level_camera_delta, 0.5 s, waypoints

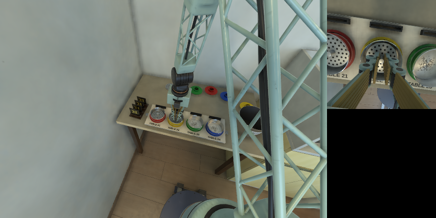R 85 711 491, 0 100 0, 97 0 -26, 11. Base. Camera 758, 0 79 62, 100 0 0

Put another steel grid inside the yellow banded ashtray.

R500500500500500500522
